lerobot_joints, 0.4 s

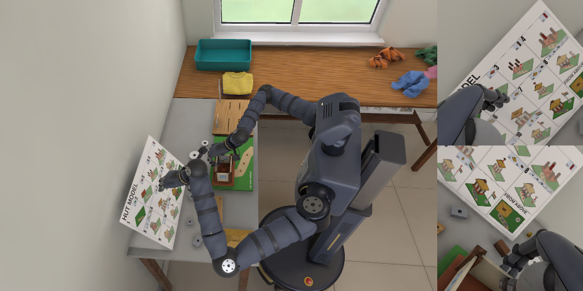R joints 84 29 -89 115 46 -76 72, 514 -13 95, 6 1 -100, 95 31 6, 0, tips 15 39 125, 24 55 125, 7 54 126, -11 43 56, -22 42 51. L joints 76 48 -49 106 59 -98 44, 574 242 243, 0 0 -100, -100 0 0, 96, tips 15 12 123, 21 -106 124, 4 -106 125, -13 -107 122, -28 -104 102. Torso joints 575. Base. Camera 201 717 1187, 24 -59 -77, -94 -33 -4
{"right_j1.pos": 84.1, "right_j2.pos": 29.3, "right_j3.pos": -89.4, "right_j4.pos": 115.2, "right_j5.pos": 46.1, "right_j6.pos": -76.4, "right_j7.pos": 72.3, "right_grip.pos": 0, "right_thumb_x.pos": 14.6, "right_thumb_y.pos": 39.1, "right_thumb_z.pos": 124.7, "right_index_x.pos": 23.8, "right_index_y.pos": 55.2, "right_index_z.pos": 125.2, "right_middle_x.pos": 6.7, "right_middle_y.pos": 53.9, "right_middle_z.pos": 125.8, "right_ring_x.pos": -10.5, "right_ring_y.pos": 42.9, "right_ring_z.pos": 56.3, "right_little_x.pos": -21.8, "right_little_y.pos": 41.6, "right_little_z.pos": 51.3, "left_j1.pos": 76.2, "left_j2.pos": 47.5, "left_j3.pos": -48.5, "left_j4.pos": 105.5, "left_j5.pos": 59.3, "left_j6.pos": -97.5, "left_j7.pos": 43.7, "left_grip.pos": 100, "left_thumb_x.pos": 15.1, "left_thumb_y.pos": 12.0, "left_thumb_z.pos": 123.1, "left_index_x.pos": 21.1, "left_index_y.pos": -105.7, "left_index_z.pos": 124.2, "left_middle_x.pos": 4.0, "left_middle_y.pos": -106.2, "left_middle_z.pos": 125.3, "left_ring_x.pos": -12.5, "left_ring_y.pos": -106.9, "left_ring_z.pos": 121.5, "left_little_x.pos": -28.1, "left_little_y.pos": -104.4, "left_little_z.pos": 102.2, "t1.pos": 575.1, "forward.pos": 0.0, "left.pos": 0.0, "turn_left.pos": 0.0}

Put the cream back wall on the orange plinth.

{"right_j1.pos": 84.1, "right_j2.pos": 29.3, "right_j3.pos": -89.4, "right_j4.pos": 115.2, "right_j5.pos": 46.1, "right_j6.pos": -76.4, "right_j7.pos": 72.4, "right_grip.pos": 11, "right_thumb_x.pos": 14.7, "right_thumb_y.pos": 33.7, "right_thumb_z.pos": 124.8, "right_index_x.pos": 23.7, "right_index_y.pos": 61.3, "right_index_z.pos": 125.3, "right_middle_x.pos": 6.6, "right_middle_y.pos": 59.1, "right_middle_z.pos": 125.9, "right_ring_x.pos": -10.8, "right_ring_y.pos": 43.2, "right_ring_z.pos": 56.1, "right_little_x.pos": -21.3, "right_little_y.pos": 41.6, "right_little_z.pos": 51.3, "left_j1.pos": 76.2, "left_j2.pos": 47.5, "left_j3.pos": -48.5, "left_j4.pos": 105.5, "left_j5.pos": 59.3, "left_j6.pos": -97.6, "left_j7.pos": 43.7, "left_grip.pos": 100, "left_thumb_x.pos": 15.1, "left_thumb_y.pos": 12.0, "left_thumb_z.pos": 123.1, "left_index_x.pos": 21.1, "left_index_y.pos": -105.7, "left_index_z.pos": 124.2, "left_middle_x.pos": 4.0, "left_middle_y.pos": -106.2, "left_middle_z.pos": 125.3, "left_ring_x.pos": -12.5, "left_ring_y.pos": -106.9, "left_ring_z.pos": 121.5, "left_little_x.pos": -28.1, "left_little_y.pos": -104.4, "left_little_z.pos": 102.2, "t1.pos": 575.0, "forward.pos": 0.0, "left.pos": 0.0, "turn_left.pos": 0.0}
